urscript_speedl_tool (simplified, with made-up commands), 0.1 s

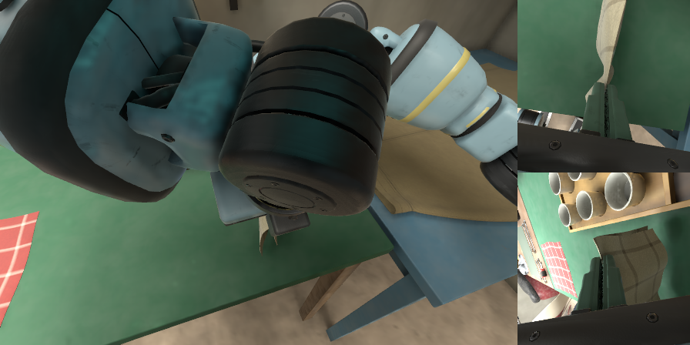R -38 267 361, -73 69 0, 67 71 20, 2. L 10 265 175, -6 92 40, 96 -5 27, 2. Base. Head -5 49. Camera 1193, 0 76 65, 100 0 0

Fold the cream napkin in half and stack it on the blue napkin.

right: speedl(in_tool([0.000, 0.000, 0.000, 0.00, 0.00, 0.00]), a=5)
right: rq_move(248)
left: speedl(in_tool([0.000, 0.000, 0.000, 0.00, 0.00, 0.00]), a=5)
left: rq_move(248)
set_base([0.025, -0.111, 0.00])
set_head([0.00, 0.00])
